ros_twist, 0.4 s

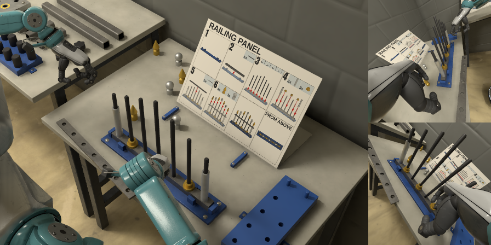R 436 -145 124, -2 4 -100, 95 32 0, 26, tips 16 19 106, 16 75 107, 6 44 75. L 512 254 182, -20 -17 -96, -63 78 0, 24, tips 16 -20 106, 16 -74 107, 6 -44 74. Base. Camera -40 -687 1117, 51 47 -73, 68 -74 0

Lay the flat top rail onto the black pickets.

right_twist: {linear: {x: -0.020, y: 0.149, z: -0.140}, angular: {x: 0.06, y: 0.02, z: -0.65}}
right_gripper: {position: 0.022}
right_thumb: {thumb_x: 0.000, thumb_y: 0.007, thumb_z: -0.001}
right_index: {index_x: 0.000, index_y: -0.006, index_z: 0.001}
right_middle: {middle_x: 0.000, middle_y: 0.000, middle_z: -0.003}
left_twist: {linear: {x: -0.074, y: 0.118, z: -0.179}, angular: {x: 0.00, y: -0.01, z: 0.52}}
left_gripper: {position: 0.024}
left_thumb: {thumb_x: 0.000, thumb_y: 0.000, thumb_z: 0.000}
left_index: {index_x: 0.000, index_y: -0.001, index_z: 0.002}
left_middle: {middle_x: 0.000, middle_y: 0.000, middle_z: 0.000}
cmd_vel: {linear: {x: 0.000, y: 0.000}, angular: {z: 0.000}}
